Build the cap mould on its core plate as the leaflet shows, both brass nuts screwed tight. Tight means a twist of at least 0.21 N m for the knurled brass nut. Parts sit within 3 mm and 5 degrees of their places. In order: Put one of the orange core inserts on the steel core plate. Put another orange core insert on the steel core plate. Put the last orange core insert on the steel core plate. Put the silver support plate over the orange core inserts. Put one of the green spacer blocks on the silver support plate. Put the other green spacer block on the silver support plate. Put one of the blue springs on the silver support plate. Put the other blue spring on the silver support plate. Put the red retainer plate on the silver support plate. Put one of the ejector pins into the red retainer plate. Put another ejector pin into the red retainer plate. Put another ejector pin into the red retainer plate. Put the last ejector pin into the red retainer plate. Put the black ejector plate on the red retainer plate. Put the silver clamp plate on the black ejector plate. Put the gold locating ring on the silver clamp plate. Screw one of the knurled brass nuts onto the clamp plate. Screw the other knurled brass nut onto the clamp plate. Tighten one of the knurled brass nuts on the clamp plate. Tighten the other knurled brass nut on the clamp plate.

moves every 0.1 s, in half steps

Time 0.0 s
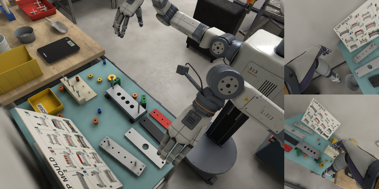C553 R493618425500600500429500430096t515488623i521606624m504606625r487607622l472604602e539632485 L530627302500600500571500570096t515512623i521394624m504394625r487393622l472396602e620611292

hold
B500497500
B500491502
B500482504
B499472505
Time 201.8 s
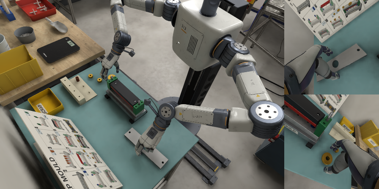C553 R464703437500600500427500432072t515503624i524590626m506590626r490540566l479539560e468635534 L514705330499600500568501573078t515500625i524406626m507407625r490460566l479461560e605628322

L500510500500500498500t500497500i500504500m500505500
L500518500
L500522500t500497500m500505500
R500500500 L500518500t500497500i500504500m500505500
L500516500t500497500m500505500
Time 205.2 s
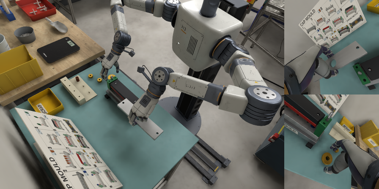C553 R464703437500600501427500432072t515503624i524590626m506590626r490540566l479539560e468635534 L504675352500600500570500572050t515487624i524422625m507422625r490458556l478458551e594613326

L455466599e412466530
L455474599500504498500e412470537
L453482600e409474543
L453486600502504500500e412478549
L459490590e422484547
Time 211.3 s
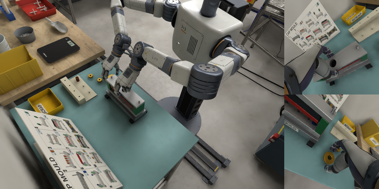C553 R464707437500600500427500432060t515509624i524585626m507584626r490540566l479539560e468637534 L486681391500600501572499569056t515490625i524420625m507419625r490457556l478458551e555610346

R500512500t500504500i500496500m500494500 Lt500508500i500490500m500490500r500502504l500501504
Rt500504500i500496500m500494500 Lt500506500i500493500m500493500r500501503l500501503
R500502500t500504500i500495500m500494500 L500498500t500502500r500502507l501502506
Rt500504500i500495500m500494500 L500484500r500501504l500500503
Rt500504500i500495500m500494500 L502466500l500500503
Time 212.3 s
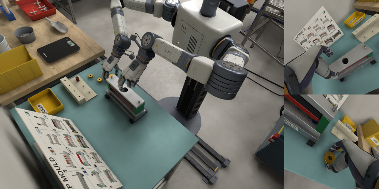C553 R464709437500600499427500432045t515514625i524574626m507574625r490540566l478539560e468638534 L493664386500600500577500564068t515495625i524412625m507412625r490460565l478460558e567602340

Rt501517497i499493498m499492498 L587464435500522500500e627506441
Rt501516498r500500497l501501497 L592480432500524500500r500500501l501501501e639522443
Rt501516498i499493499m500491498r500500497l501501497 L594488432500524500500e647532451
L596496431500524500500
R500498500r500500497l500500498 L592500432500524498500
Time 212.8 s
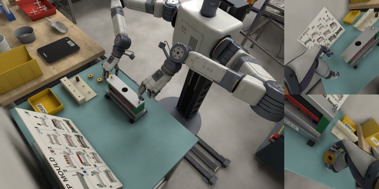C553 R464709437500600499427500432043t516516624i524574625m506574626r490540562l479540555e468638534 L516659369499600500588501547068t515495625i524412625m507412625r490460566l479461560e602608327

R500486500r500500497l500500498 L585500438500522498500
R500472500 L573500446500520500500
R500456500r500501497l500501498 L559500457500516500500
R500440500e503466505 L546502466500512500500
R501422496 L529508480
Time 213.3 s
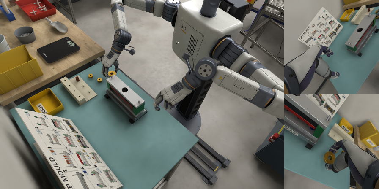C553 R464699437500600499427499432043t516516625i524574625m506574626r490541557l479541552e469635535 L534659355499600500595501532068t515495625i524412625m507412625r490460566l479461560e631621326

R504406491 L514514491
R510400482t500516497r500501499l500501499 L504512497
R516396468e494448471
R528408445
R538426427r499501499 L502500498500502500500
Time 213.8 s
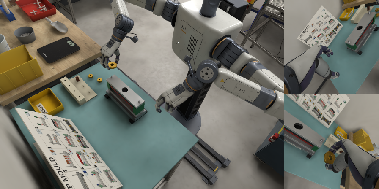C553 R468675428500600499427499432043t515516624i524574625m506574626r490542556l478542551e468623530 L535661355499600500595501532068t515495625i524412625m507412625r490460566l479461560e633623327

R547456411
R549480402e486468380
R552496397
R553498399
R549498410
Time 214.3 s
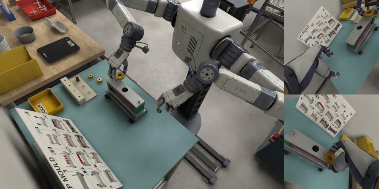C553 R481671403500600500427500432043t515516624i524574625m506574626r490542556l478542551e464616500 L535661354500600500595500531068t515495625i524412625m507412625r490460566l479461560e634624327

R543500422e512490408
R531506441
R522510457
R512518477
R505520493
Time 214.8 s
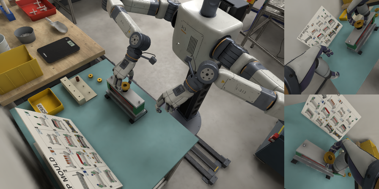C553 R487673392500600500427500432043t515516624i524574625m506574626r490542556l478542551e466616483 L535661354499600500595501531068t515495625i524412625m507412625r490460566l479461560e634624327

R502516500
hold
hold
L500500500
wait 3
R498500500500500502500
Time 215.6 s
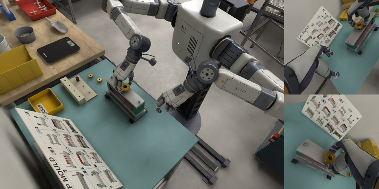C553 R487675391500600500427500432043t515516624i524574625m506574626r490542556l478542551e466617483 L535661354499600500595501531068t515495625i524412625m507412625r490460566l479461560e634624327

R498502498
R498504498501500504500
R500504498
R500504500
R500506500
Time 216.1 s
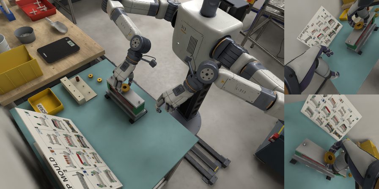C553 R486676391498600500427498432043t515516624i524574625m506574626r490542556l478542551e466617482 L535661354499600500595501531068t515495625i524412625m507412625r490460566l479461560e634624327

R500506500
R500506500
R500504500t501515498m500490497
hold
hold
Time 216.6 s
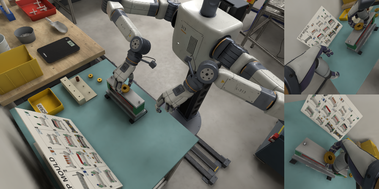C553 R486678391498600500427498432043t515516624i524574625m506573626r490542556l478542551e466618482 L535661354499600500595501531068t515495625i524412625m507412625r490460566l479461560e634624327

hold
R500502500
R500504500
hold
hold
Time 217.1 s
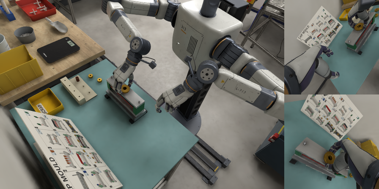C553 R486678391498600500427498432043t516515624i524573625m506573626r490542556l478542551e466618481 L535661355499600500595501531068t515495625i524412625m507412625r490460566l479461560e634624327

Rt500512498i500495499m500493497
Rt500504500i500498500m500498500
Rt500499500i500501500m500501500
Rt500497500i499504500m500503500
Rt500496500i500506500m500505500
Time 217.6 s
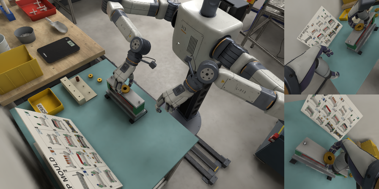C553 R486678391498600500427498432048t515513625i523576626m506575625r490542556l478542551e466618481 L535661355499600500595501531068t515495625i524412625m507412625r490460566l479461560e634624327

Rt500491500i500511500m500513500r500500503l500499504
Rt500494500m500510500r500499504l500499503
Rt500498500i500505500m500506500r500498507l501498506
Rr500499504l500499503
R500490500r500501504l500500503
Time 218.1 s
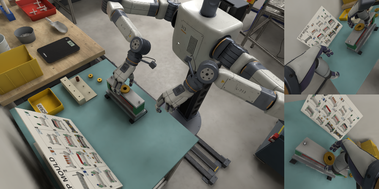C553 R486678391498600500427498432063t515507625i524585626m507586626r490541563l478540557e466618481 L535661355499600500595501531068t515495625i524412625m507412625r490460566l479461560e634624327

R500480500r500500502l500500502
R500482500t500501500r500500502
hold
Rr500499501l501500501
Rr500499501
hold
R495492505t500504500i500496500m500495500r500500501
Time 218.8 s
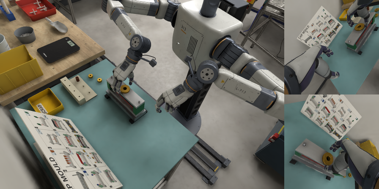C553 R486675391498600500427498432062t515508625i524585626m507586626r490540565l479540559e466617482 L535661355499600500595501531068t515495625i524412625m507412625r490460566l479461560e634624327

R488478511500498502500
R469474527500494500500t500504500i500496500m500495500e495484544
R446484546502488500500t499500500i500500499m500499500
R425496564502486498500t500505499i500498499m500497499r500500499
R415502575500484498500t500502500i500498500m500499500r501500500
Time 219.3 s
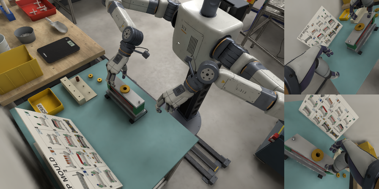C553 R477671400498600501432499427053t515512625i524581625m506580625r490540566l479540559e464616496 L535661354499600500595501531068t515495625i524412625m507412625r490460566l479461560e634624327

R411506575500482498500t500505499i500497500m500497499r500500499e496522617
R411508575500482500500t499500500i500499500m500501500r500500501e504522609
R413514575500482500500t500499500m500501500e511524602
R413520573500482498500e515526591
R413528573500482498500t500499500
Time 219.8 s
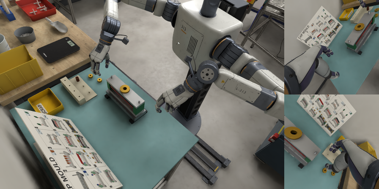C553 R454674419499600500444499417050t515514624i524579625m506580625r490540566l479540559e466623523 L535661355499600500595501531068t515495625i524412625m507412625r490460566l479461560e634624327

R415534571500484498500
R420548570500484500500
R427560562500484500500
R439572551500488500500
R455578538500492500500
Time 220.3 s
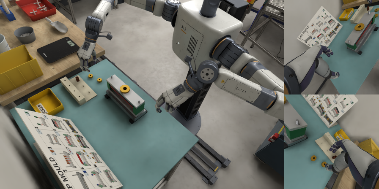C553 R435687436500600500456500410050t515514624i524579625m506580625r490540566l479540559e469631536 L535661355499600500595501531068t515495625i524412625m507412625r490460566l479461560e634624327

R472574524500494500500e501522504
R486562513e500514498
R493548506
R498538502
R500524500
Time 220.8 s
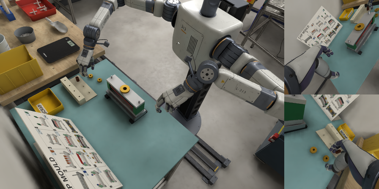C553 R431702439500600500458500409050t515514624i524579625m506580625r490540566l479540559e469636537 L535661354499600500595501531068t515495625i524412625m507412625r490460566l479461560e634624327

R500512500
hold
hold
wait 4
R500510500t500505500i500496500m500495500
R500520500
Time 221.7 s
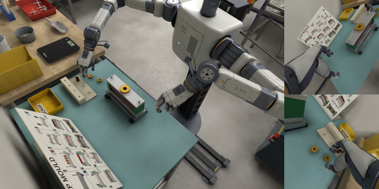C553 R431704439500600500458500409049t515515624i524578625m506579625r490540566l479540559e469637537 L535661355499600500595501531068t515495625i524412625m507412625r490460566l479461560e634624327

R500526498t500505500i500495500m500495500
R500522498t500504500i500496500m500495500
R502518500t500504500i500496500m500495500
R502512500500500502500i500496500m500495500
R500508500t500504500i500496500m500495500
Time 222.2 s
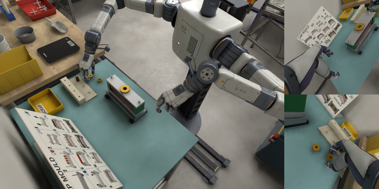C553 R431709439500600500458500409034t515522624i524571625m506570625r490540566l479540559e469638536 L535661355499600500595501531068t515495625i524412625m507412625r490460566l479461560e634624327

Rt500504500i500496500m500495500
Rt500504500i500497500m500495500
Rt500504500i500496500m500495500
Rt500504500m500495500
Rt500499500i500496500m500499500
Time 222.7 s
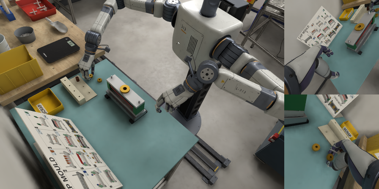C553 R431709439499600500458500409024t515526624i524566625m506564626r490540566l479540559e469639535 L535661355499600500595501531068t515495625i524412625m507412625r490460566l479461560e634624327

Ri500496501
Rm500501500
Rt500502500i499500500m500499500
Rt500507499i499499499m500497499r500500499
Rt500509498i499497498m500496498r500500497l500500498
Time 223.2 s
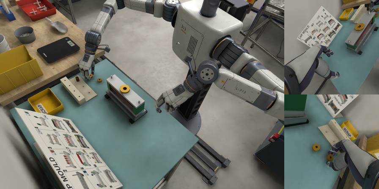C553 R431709439499600500458500409023t515525625i523564626m506563626r490540566l479540559e469639535 L535661355499600500595501531068t515495625i524412625m507412625r490460566l479461560e634624327

Rt500507499
Rt500507499i500496499m500496499r500500497l501500497
R500496500t501508498i500496499m500495499r500500497
R502486500t501509498r500500497l501501498
R502472500t501510498i499495499m499494498r500500497l500500498
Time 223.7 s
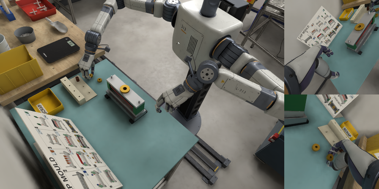C553 R431709439499600500458500409021t515527624i524563625m507563626r490540562l479540556e469638536 L535661355499600500595501531068t515495625i524412625m507412625r490460566l479461560e634624327

R502458498t501510498r500500497l500500498
R504444497t501511498l500500498
R512428489t501512497i499494498r500501497l500501498e502470502
R523416481t501513496m500493497l500501498 Le500494502
R538410466i499493498l500501498
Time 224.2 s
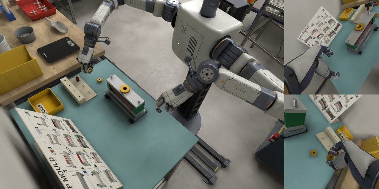C553 R434694437499600500458500409021t515527624i523563625m506562625r490541558l479541552e470633537 L535661355499600500595501531068t515495625i524412625m507412625r490460566l479461560e634624327

R548412455r500501499
R560426447t501513497l500501499
R565438440
R573448436r499501499
R576456431
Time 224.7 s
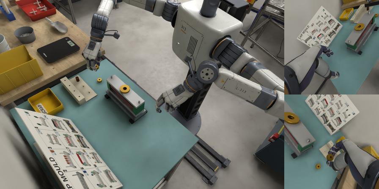C553 R449675423499600500458500409020t515527624i523562625m506562625r490542557l478542551e467625528 L535661355499600500595501531068t515495625i524412625m507412625r490460566l479461560e634623327

R580466430e487470435
R581472428e489466427
R583476428502498498500e492468420
R581482426e495474415
R583486426e500474410
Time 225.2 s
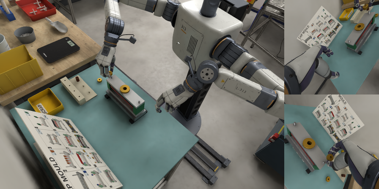C553 R469668405500600501459501409020t515527624i523562625m506562625r490542556l478542551e464618509 L535661355500600500595500531068t515495625i524412625m507412625r490460566l479461560e634623327

R583490426498500500500
R583492428
R583494428
R583498426e522482399
R583500426e528482400
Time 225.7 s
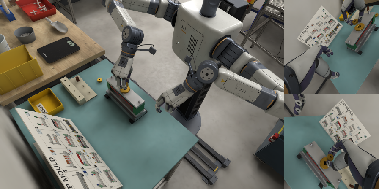C553 R488666388500600500459500409020t515527624i523562625m506562625r490542556l478542551e466613485 L535661355500600500595500531068t515495625i524412625m507412625r490460566l479461560e634623327

R573502436
R562504446
R547512460
R531520473
R516526487
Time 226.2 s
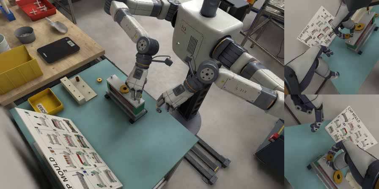C553 R504669373500600500459500409020t515527624i523562625m506562625r490542556l478542551e472613468 L535661354499600500595501531068t515495625i524412625m507412625r490460566l479461560e634623327

R505524495
R500514500
hold
hold
R500500500
hold
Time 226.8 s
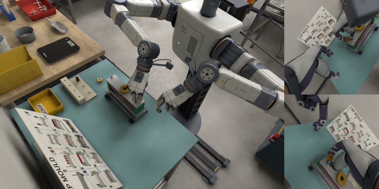C553 R505672372500600500459500409020t515527624i523562625m506562625r490542556l478542551e472614467 L535661354499600500595501531068t515495625i524412625m507412625r490460566l479461560e634623327

hold
Rt500514497i500494499r500501500
hold
hold
hold
R498502500502500498500
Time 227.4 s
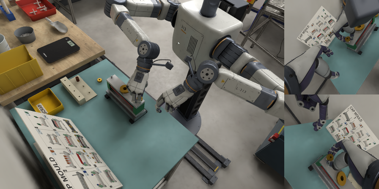C553 R505672372500600500459500409020t514527624i524562626m506562625r490543556l478542551e472614467 L535661354499600500595501531068t515495625i524412625m507412625r490460566l479461560e634623327

R498504498504502497500
R498506498
R500508500
R500510502
R500508500
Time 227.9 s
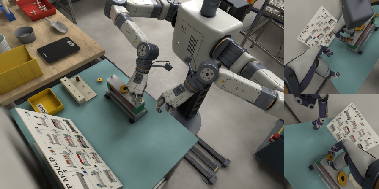C553 R505674372501600501458502409020t514527624i524562626m506562625r490543556l478542551e472616466 L535661354499600500595501531068t515495625i524412625m507412625r490460566l479461560e634623327

R500504500
hold
Rt502514496
hold
hold
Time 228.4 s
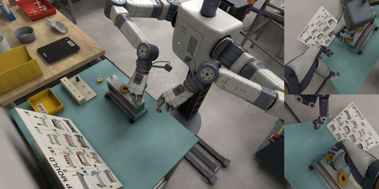C553 R505674372501600501458502409020t514527624i524562626m506562625r490543556l478542551e472616466 L535661355499600500595501531068t515495625i524412625m507412625r490460566l479461560e634623327

R500504500
R500508500
R502510500e500498500
R502508500
hold
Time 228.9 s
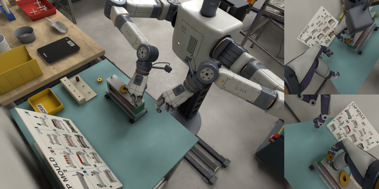C553 R505676372501600501458502409020t515527624i524562626m506562625r490543556l478542551e472616466 L535661354499600500595501531068t515495625i524412625m507412625r490460566l479461560e634623327

hold
Rt502510497i499495498m500495498
Rt501503499i499498499m500498499
Rt500499500i500501500m500501500
Rt500497500i500503500m500503500
Rt500495500i500505500m500505500
Rt500485500i500516500m500517500r500498503l501498502
Rt500489500m500516500r500497504l500499503
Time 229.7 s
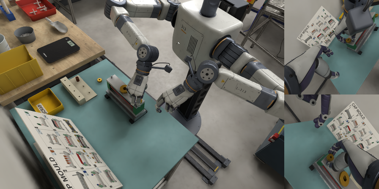C553 R505676372501600501458502409029t515523624i524567626m506567625r490543556l478542551e472616466 L535661355499600500595501531068t515495625i524412625m507412625r490460566l479461560e634623327

Rt500494500m500511500r500498506l501498506
Rm500502500l500499503
Ri499500500r500500503l501498503
R498498500r500500502l501499503
R496486503r500500502
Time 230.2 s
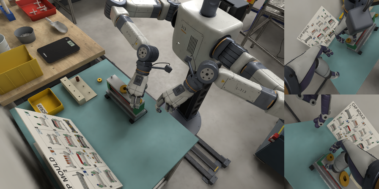C553 R505676372501600501458502409050t514514624i524579626m506579625r490540563l479539557e472616466 L535661355499600500595501531068t515495625i524412625m507412625r490460566l479461560e634623327

R493472506r500500502l500500502
R480470521r500500502
R463478538
R442490557e472498573
R429496570e470500592
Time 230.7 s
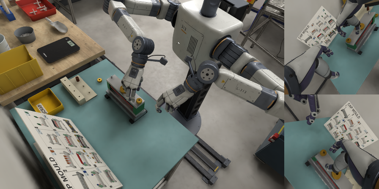C553 R498671379501600501458502409050t514514624i523579626m506579625r490540566l479539559e469614475 L535661354499600500595501531068t515495625i524412625m507412625r490460566l479461560e634623327

R420500578e472506602
R422500577500500500500e478512601
R422502577e484512601
R420504580
R420506578
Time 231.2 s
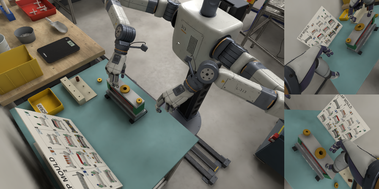C553 R478671399501600501458501409050t514514624i523579626m506579625r490540566l479539559e464617501 L535661354499600500595501531068t515495625i524412625m507412625r490460566l479461560e634623327

R420512580500500502500
R420518578
R424524577e511520585
R426534575500500500500
R429542570
